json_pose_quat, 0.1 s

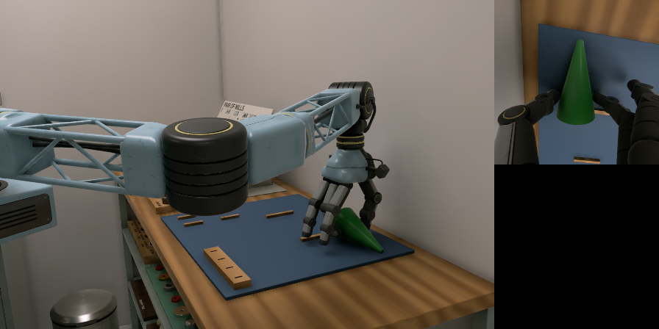R 654 -490 44, -1 -2 -100, -91 40 0, 60, tips 0 -43 176, 30 98 174, 0 40 178, -30 98 175. Base. Camera -261 -901 411, 78 59 -22, 60 -80 -4
{"arm": {"position": [0.654, -0.490, 0.044], "rotation": [0.010, 0.546, -0.838, 0.006], "gripper": 0.060, "thumb": [0.000, -0.043, 0.176], "index": [0.030, 0.098, 0.174], "middle": [0.000, 0.040, 0.178], "ring": [-0.030, 0.098, 0.175]}, "base": [0.000, 0.000, 0.000]}

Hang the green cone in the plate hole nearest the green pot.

{"arm": {"position": [0.657, -0.486, 0.044], "rotation": [0.162, 0.536, -0.822, 0.103], "gripper": 0.072, "thumb": [0.000, -0.049, 0.176], "index": [0.030, 0.117, 0.163], "middle": [0.000, 0.047, 0.178], "ring": [-0.030, 0.115, 0.165]}, "base": [0.000, 0.000, -0.001]}
